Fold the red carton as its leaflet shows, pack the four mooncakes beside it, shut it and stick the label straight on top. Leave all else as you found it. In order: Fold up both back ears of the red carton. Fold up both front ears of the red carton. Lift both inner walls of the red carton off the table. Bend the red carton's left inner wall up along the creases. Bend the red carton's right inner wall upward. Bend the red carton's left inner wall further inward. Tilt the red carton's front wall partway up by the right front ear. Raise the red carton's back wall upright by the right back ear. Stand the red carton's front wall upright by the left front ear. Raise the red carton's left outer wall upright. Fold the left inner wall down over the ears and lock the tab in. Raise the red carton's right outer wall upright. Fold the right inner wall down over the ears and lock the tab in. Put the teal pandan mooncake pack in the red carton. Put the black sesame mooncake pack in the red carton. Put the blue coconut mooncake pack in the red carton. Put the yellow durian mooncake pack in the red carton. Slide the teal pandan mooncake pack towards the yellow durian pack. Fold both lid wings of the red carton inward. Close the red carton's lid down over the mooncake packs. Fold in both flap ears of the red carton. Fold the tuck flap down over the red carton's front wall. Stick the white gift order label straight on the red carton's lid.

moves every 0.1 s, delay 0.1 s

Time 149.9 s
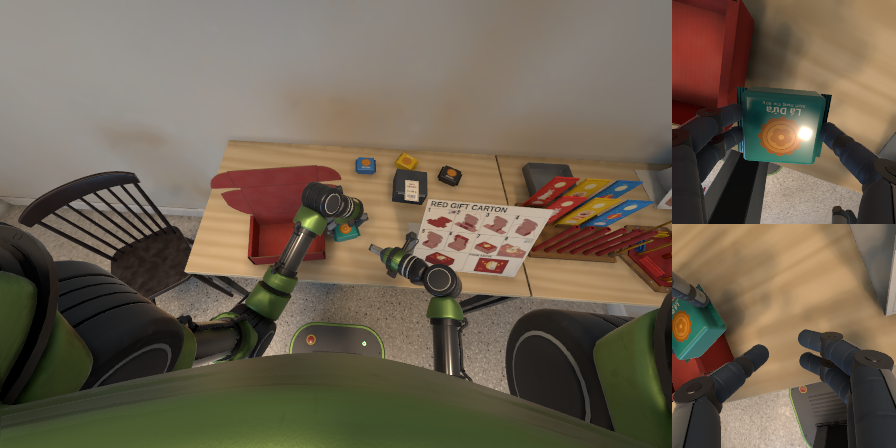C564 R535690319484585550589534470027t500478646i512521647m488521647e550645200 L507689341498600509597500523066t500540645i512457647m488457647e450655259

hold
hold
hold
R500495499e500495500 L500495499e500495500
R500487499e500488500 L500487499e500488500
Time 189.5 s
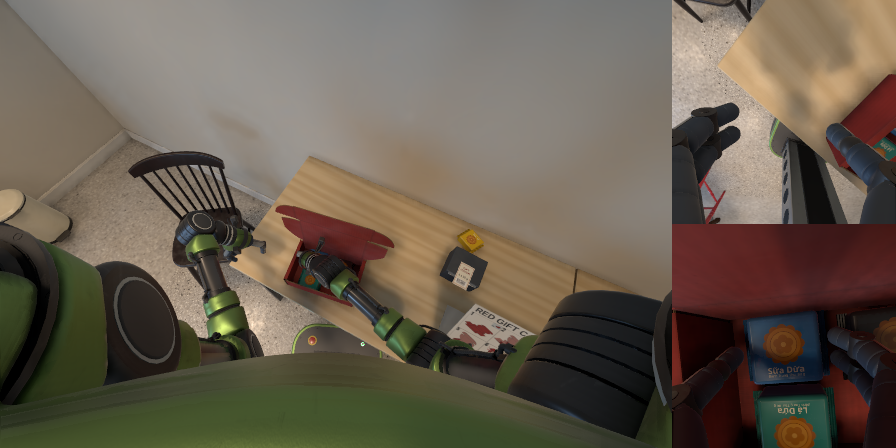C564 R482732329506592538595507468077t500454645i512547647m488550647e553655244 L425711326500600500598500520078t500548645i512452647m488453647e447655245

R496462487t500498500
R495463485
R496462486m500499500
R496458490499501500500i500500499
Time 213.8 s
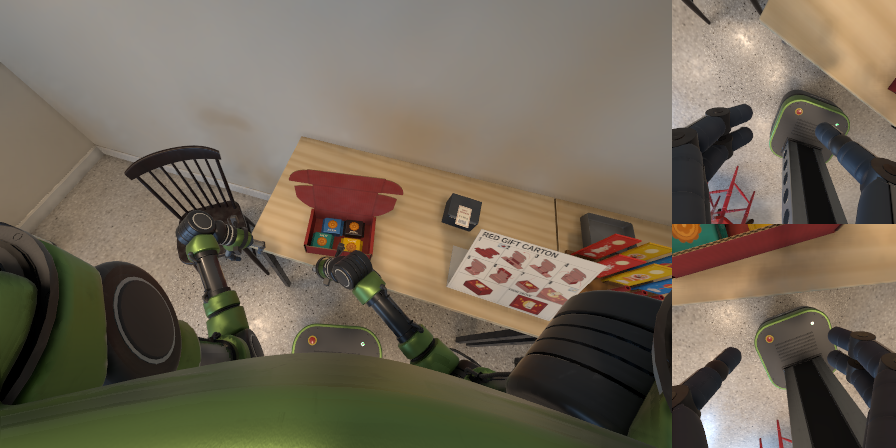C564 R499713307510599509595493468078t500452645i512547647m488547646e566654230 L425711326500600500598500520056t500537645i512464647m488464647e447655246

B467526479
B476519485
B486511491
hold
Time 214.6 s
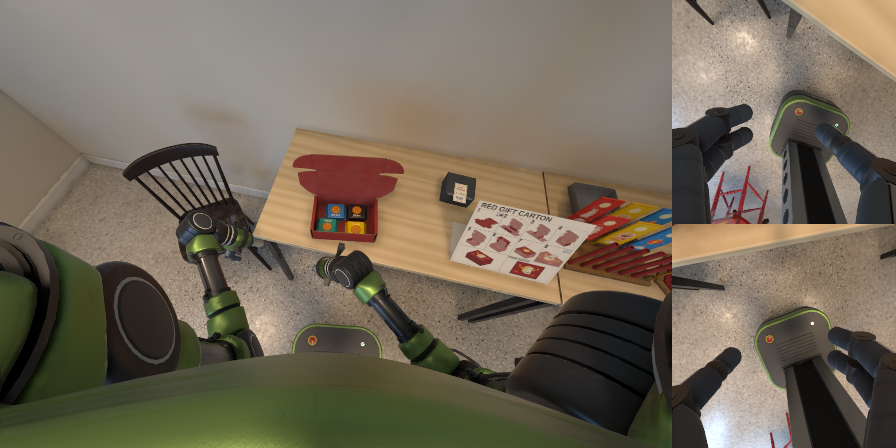C564 R499713306510599509595493468078t500452645i512547647m488547646e565654229 L425711326500600500598500520056t500537645i512464647m488464647e447655245

hold
hold
hold
hold
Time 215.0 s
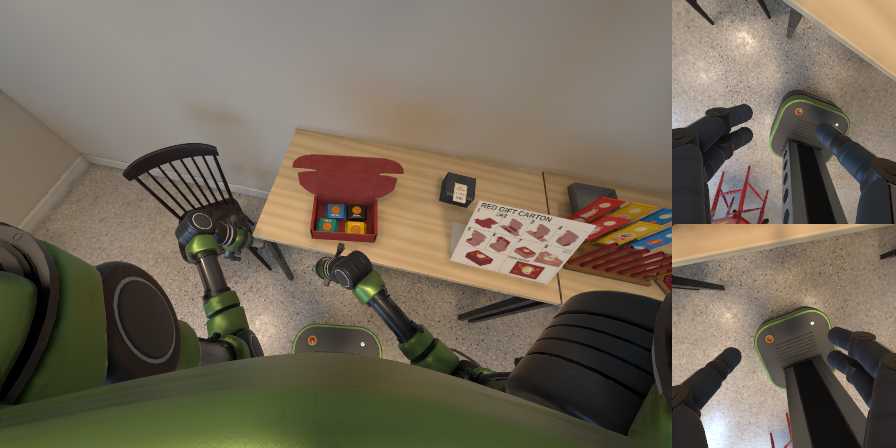C564 R499713306510599509595493468078t500452645i512547647m488547646e566654230 L425711326500600500598500520056t500537645i512464647m488464647e447655246

hold
R501503499e500503500 L501503499e500503500
R500510499e500510500 L500509499e500510500
R500519498e500518500 L500519498e500519500
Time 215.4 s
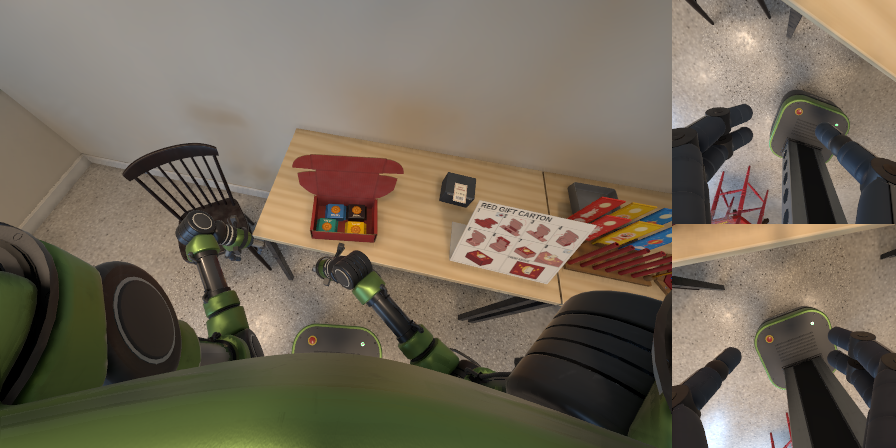C564 R498713306510599509595493468078t500452645i512547647m488547646e565654230 L425711326500600500598500520056t500537645i512464647m488464647e447655245

R500527499e500524500 L500527499e500524500
R500530499e500526500 L500530499e500526500
R501530499e500526500 L500529499e500526500
R501527499e500526500 L500527499e500526500
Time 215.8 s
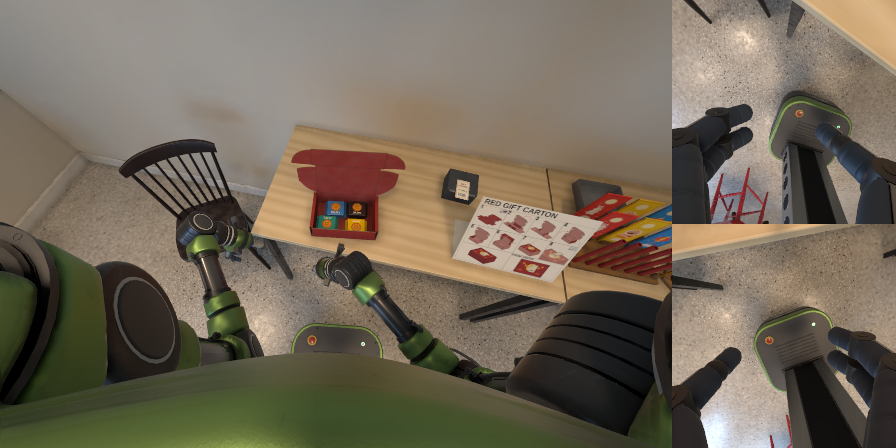C564 R499715306510599509595493468078t500452645i512547647m488547646e565654230 L425712326500600500598500520056t500537645i512464647m488464647e447655246

R501525499e500526500 L501525499e500526500
R500524499e500526500 L501525499e500526500
R500523499e500526500 L501523499e500526500
R500518499e500525500 L500518499e500525500
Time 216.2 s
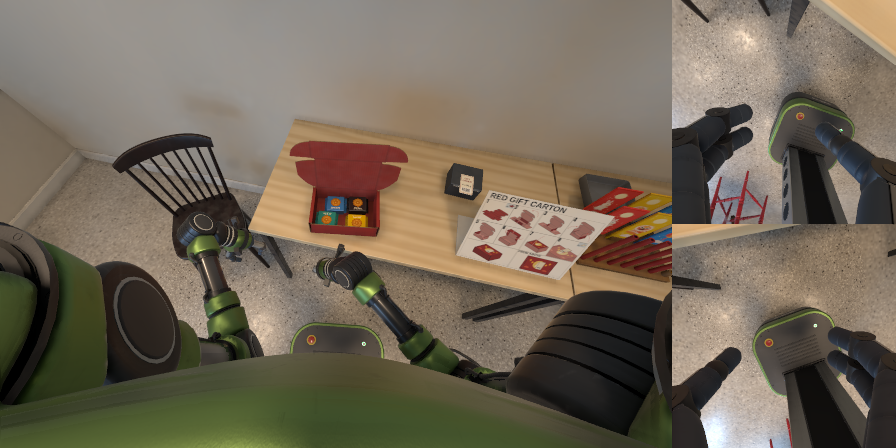C564 R499715306510599509595493468078t500452645i512547647m488547646e565654230 L425712326500600500598500520056t500537645i512464647m488464647e447655246

hold
hold
hold
hold
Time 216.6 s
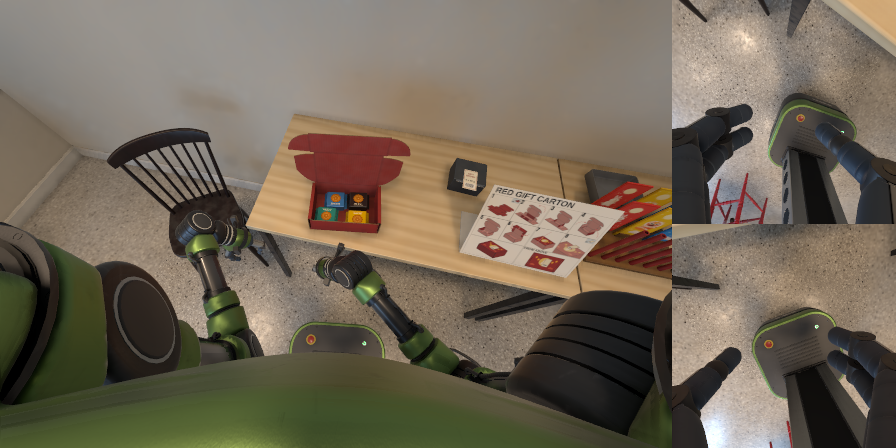C564 R499713306510599509595493468078t500452645i512547647m488547646e565654230 L425710326500600500598500520056t500537645i512464647m488464647e447655246

hold
R511492514507497500500 L510492511507503500500
R522484529513494500500 L519484522515506499500
R532477540519491500500 L526478531521508499500
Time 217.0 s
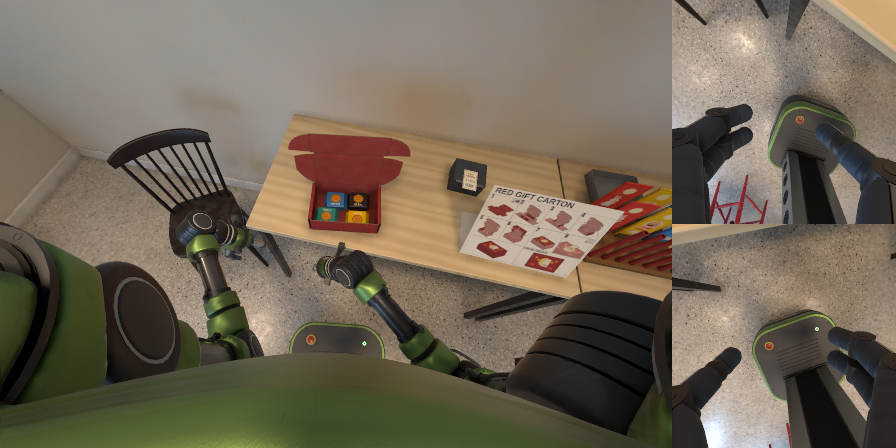C564 R500712309510599513595494470078t500452645i512547647m488547646e566654230 L427710328500600504598499518056t500537645i512464647m488464647e447655245

R534476542520491500500 L527477533523508498500
R534475542521491500500 L527477533523508498500
R534475543521491499500 L527476534523509498500
R534476543521491499500 L527477534523509499500
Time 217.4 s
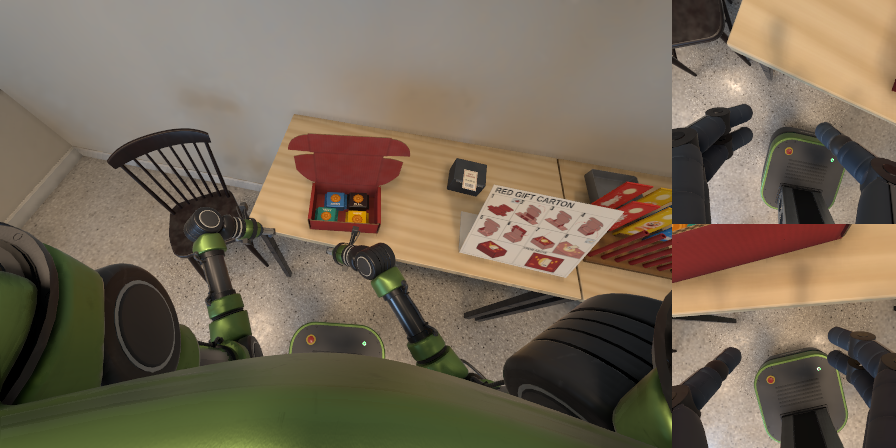C564 R511704324507593536598501479078t500452645i512547647m488547646e565653224 L436702340504596529600494508056t500537645i512464647m488464647e447655243

R534476544521490499500 L527477534523509499500
R534476544521490500500 L527478534522509498500
R534475544521491500500 L526477534522509498500
R534476543521491499500 L526477534523508498500
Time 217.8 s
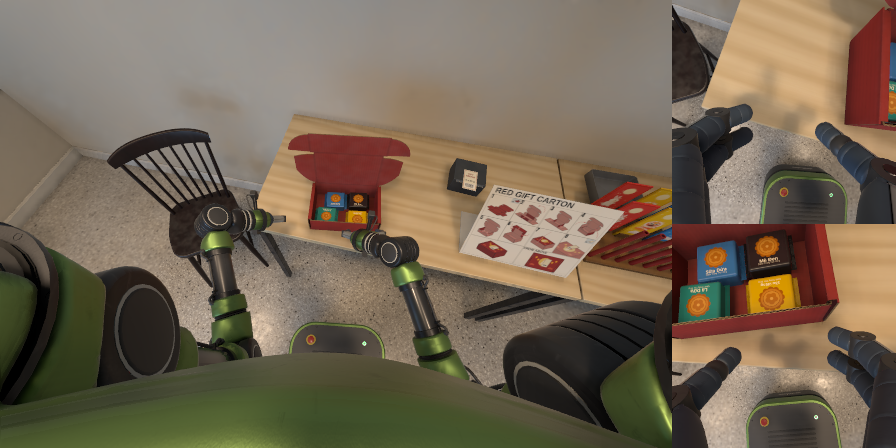C564 R523695340502581558600504492078t500452645i512547647m488547646e561653222 L445694353509585552600492495056t500537645i512464647m488464647e447655242

R534476543521491499500 L527478534523508498500
R534476544521491499500 L527478534523508498500
R534476544520491500500 L527478534523509498500
R534476544520491500500 L526478534523509499500
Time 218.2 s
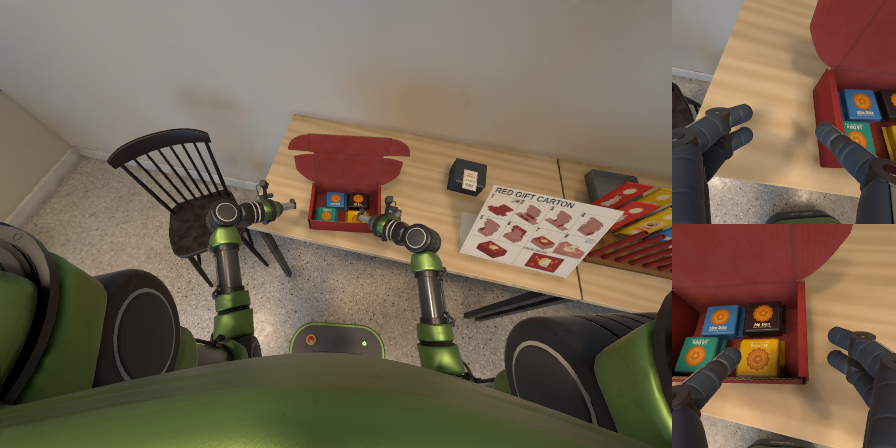C564 R534687355495565576600504503078t500452645i512547647m488547646e556654226 L454686366517568572598493483056t500537645i512464647m488464647e446655244

R534476544520491499500 L526478534523509499500
R534476544521491499500 L526477535523509498500
R532477542520491499500 L525479533521508498500
R523483529514494500500 L517485523515506499500
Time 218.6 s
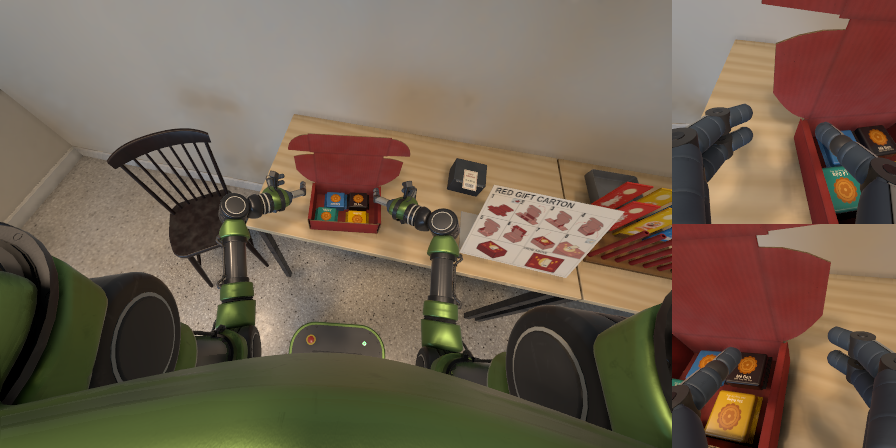C564 R546678371486546588599502515078t500452645i512547647m488547646e554655238 L464678378526546585596498471056t500537645i512464647m488464647e445655249

L509492511
hold
hold
hold
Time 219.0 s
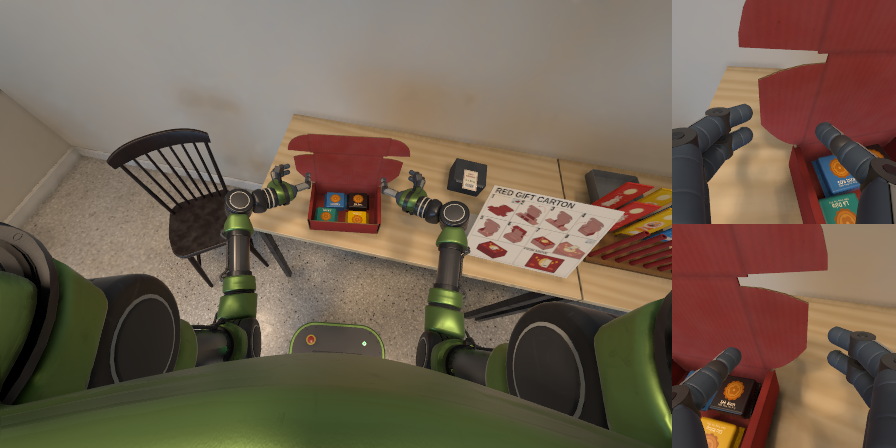C564 R550675377482537591598500519078t500452645i512547647m488547646e556655245 L467675382530538588595500468056t500537645i512464647m488464647e444655253

hold
R500500500
hold
R499500500 L500500499
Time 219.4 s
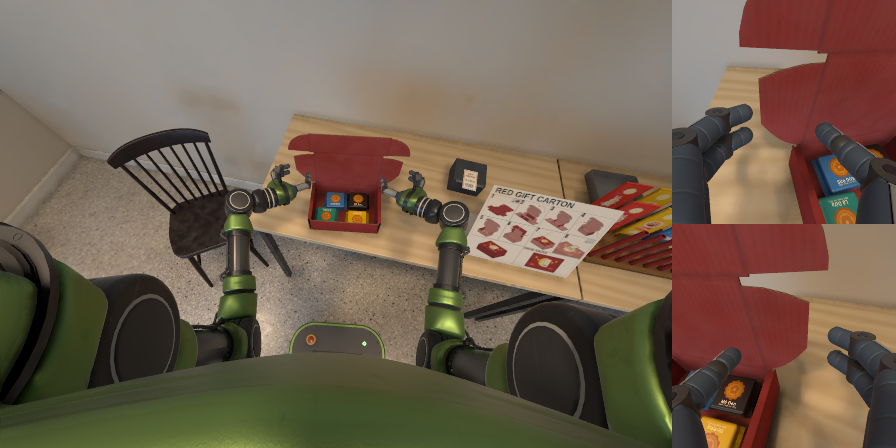C564 R550675377482538591598500519078t500452645i512547647m488547646e556655245 L467675382530538588595500468056t500537645i512464647m488464647e444655253

hold
hold
R500499499
L500500499
hold
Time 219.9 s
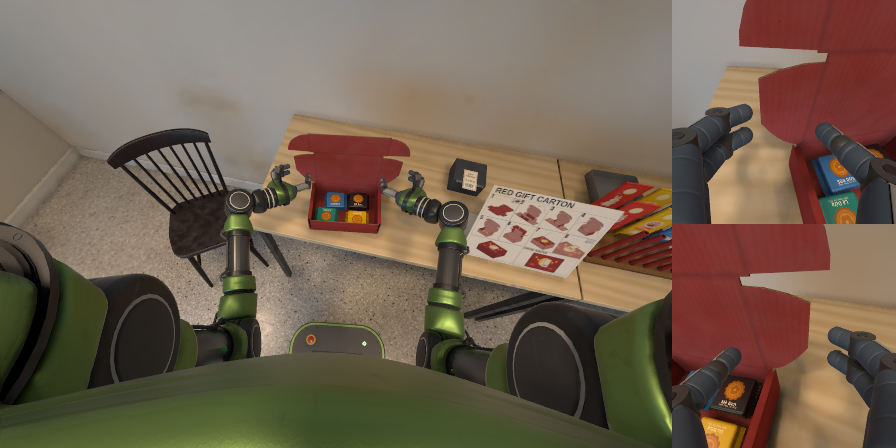C564 R550675377482538591598500519078t500452645i512547647m488547646e556655246 L467675382530538588595500468056t500537645i512464647m488464647e444655253

L507503495496498500500
L520509487490495500500
L532514479483493501500
L539516475480492501500
L540516475479491502500
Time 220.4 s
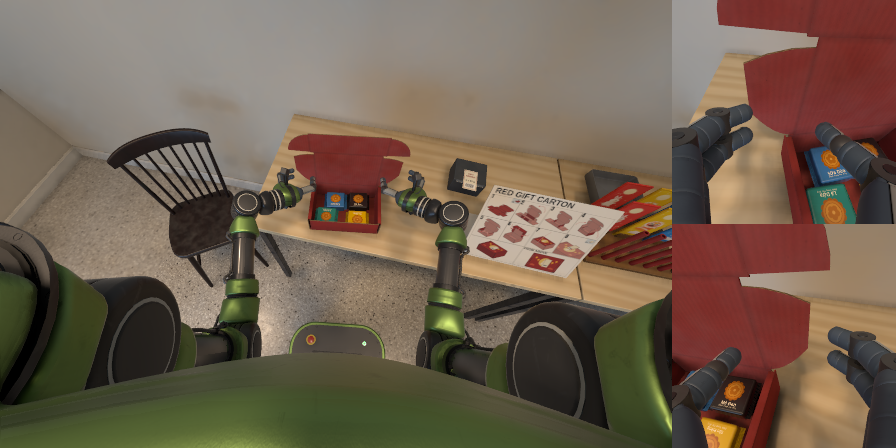C564 R550675377482538591598500519078t500452645i512547647m488547646e556655245 L472678379526546585596498472056t500537645i512464647m488464647e445655250

L540517475479491502500
L539518476479491501500
L538519477480492501500
L535522480481493501500
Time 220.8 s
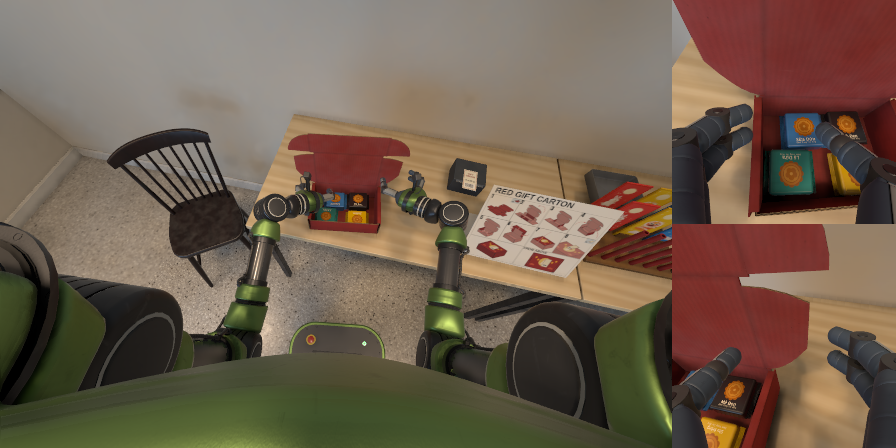C564 R549675377482538591598500519078t500452645i512547647m488547646e556655246 L486685371516567573598494483056t500537645i512464647m488464647e444655248

L529526485484494501500
L522531491487496501500
L514536498490498500500
L509537502493499500500
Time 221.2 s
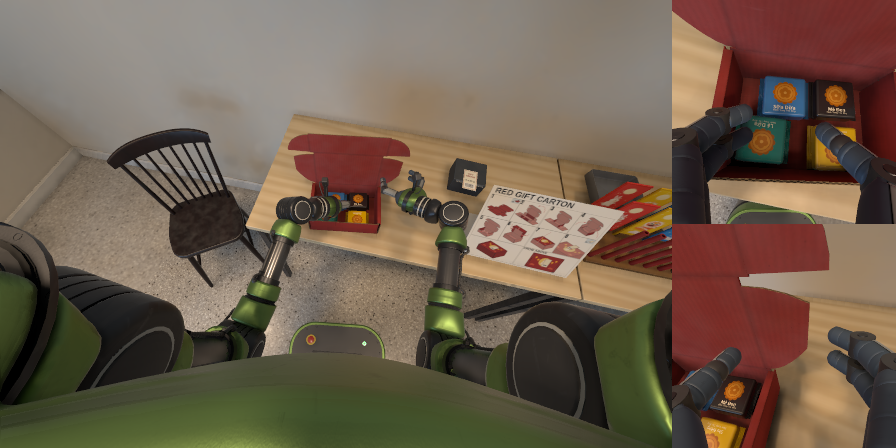C564 R549675377482538591598500519078t500452645i512547647m488547646e556655246 L496694365510580559599493492056t500537645i512464647m488464647e445655252

L505536504495500500500
L503530503497500500500
L502522502
L500514500
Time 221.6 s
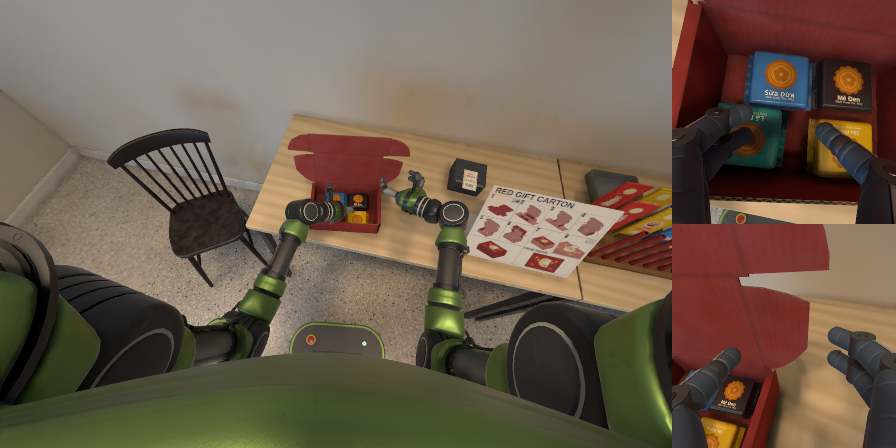C564 R549675377482538591598500519078t500452645i512547647m488547646e556655246 L499706366509584553600493494056t500537645i512464647m488464647e447655256

L500506500
hold
hold
hold
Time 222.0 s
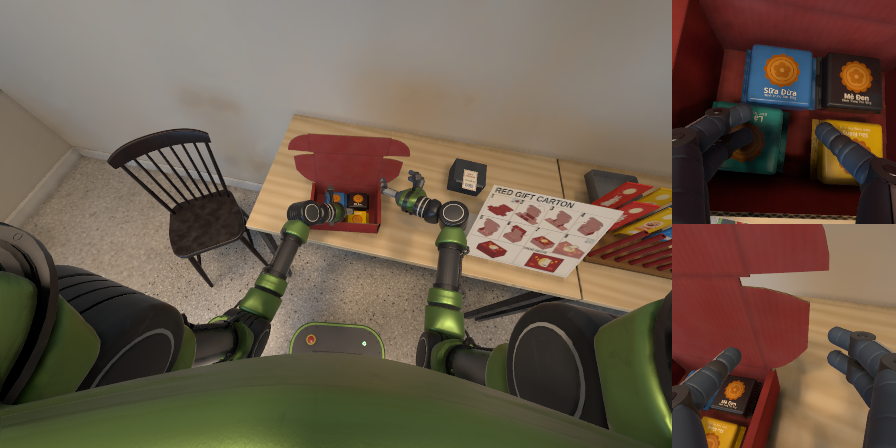C564 R550675377482537591598500519078t500452645i512547647m488547646e556655246 L499709367509584553600494494056t500537645i512464647m488465646e448655258

L503503499m500499501
L506503498
L509502498m500499501
L510502498
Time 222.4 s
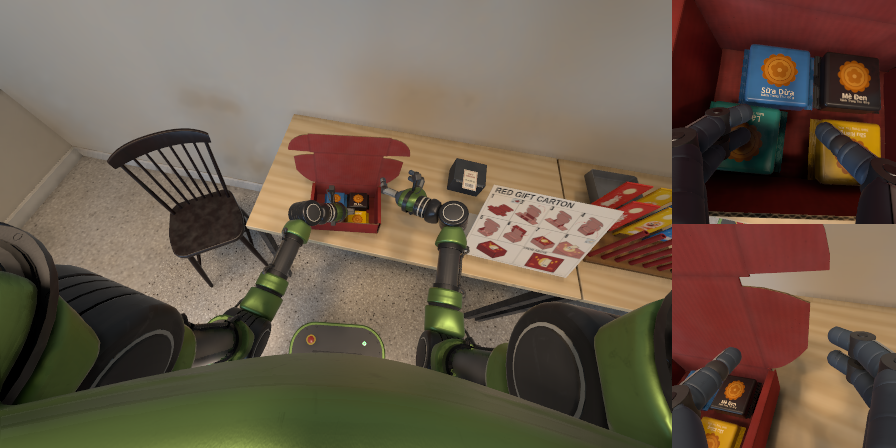C564 R550675377482538591598500519078t500452645i512547647m488547646e556655246 L500709367508584553600494494057t500537645i512464647m488461646e448655258

L511502498m500504501
L510500498
L506493497m500506500
L500483496501500499500m500507500
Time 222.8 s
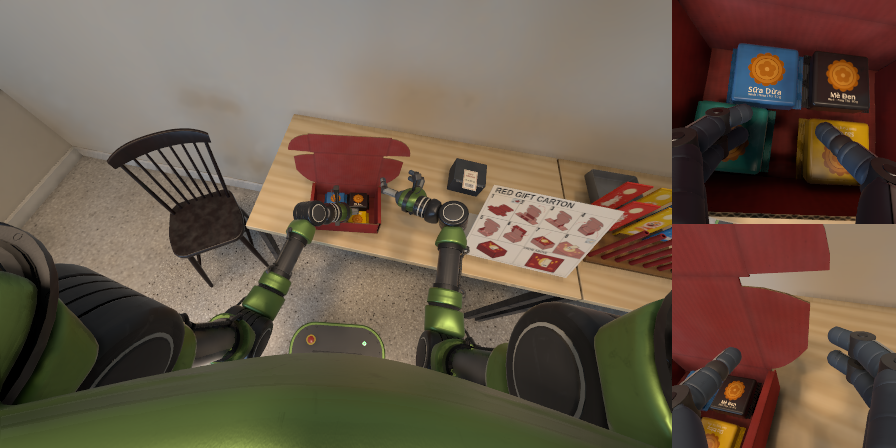C564 R550675377482538591598500519078t500452645i512547647m488547646e556655246 L504709366508584553600494494058t500537645i512464647m488461647e448655258

L494469494503500499500m500504500
L489460493506500499500m500500499
L484457495509501499500m500498500
L478459499511502499500
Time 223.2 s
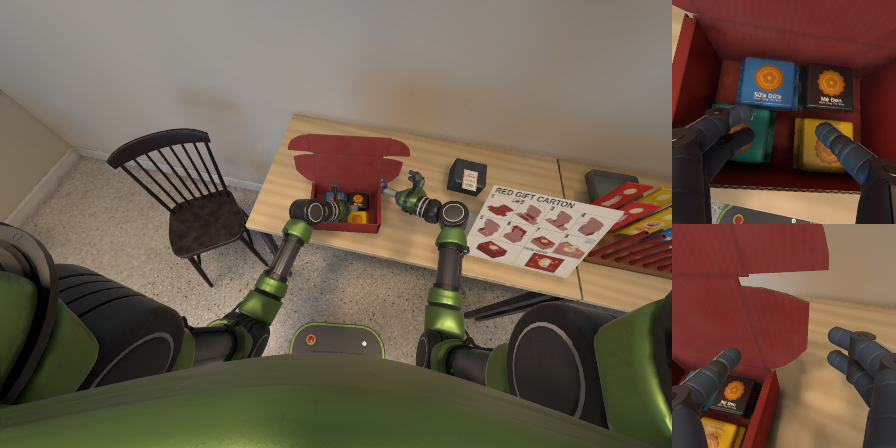C564 R549675377482538591598500519078t500452645i512547647m488547646e556655245 L502699365509582556600493493055t500537645i512464647m488466647e447655255

L471465507514505499500m500499500
L464471513517506498500
L459477518520508498500
L455479521521508498500
